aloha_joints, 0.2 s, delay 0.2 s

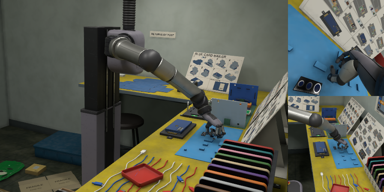R joints 86 34 58 91 41 54 -80, 560 -119 11, -1 0 -100, 97 -26 -1, 12, tips 14 23 91, 15 57 91, 5 37 62, -8 34 56. Torso joints 809. Base. Camera 831 -1435 515, -42 88 -24, 90 44 4
[1.507, 0.601, 1.018, 1.585, 0.713, 0.947, -1.394, 0.14, 0.014, 0.023, 0.091, 0.015, 0.057, 0.091, 0.005, 0.037, 0.062, -0.008, 0.034, 0.056, 0.809, 0.000, 0.000, 0.000]

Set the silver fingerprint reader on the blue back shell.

[1.487, 0.588, 1.012, 1.562, 0.697, 0.933, -1.380, 0.15, 0.015, 0.022, 0.090, 0.015, 0.057, 0.091, 0.005, 0.037, 0.062, -0.008, 0.034, 0.056, 0.809, 0.000, 0.000, 0.000]
